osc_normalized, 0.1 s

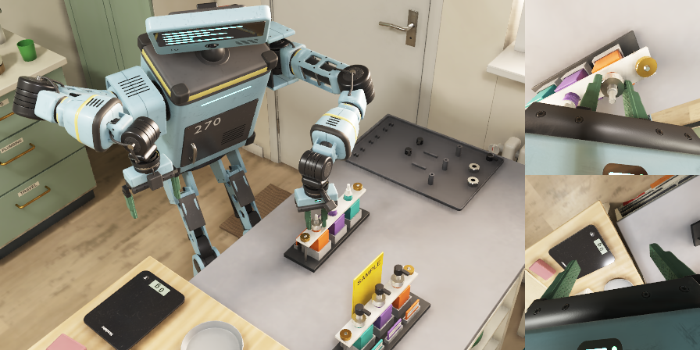R 403 -362 324, 0 0 -100, 0 100 0, 110. L 537 42 124, 0 0 -100, -40 -92 0, 33. Base. Camera 1574 -738 1362, -67 40 -63, 55 83 -6

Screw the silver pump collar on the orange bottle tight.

[0.000, 0.000, 0.000, 0.000, 0.000, 0.000, -1.00, 0.000, -0.001, -0.003, 0.003, 0.001, -0.335, 1.00, 0.000, 0.000, 0.000]
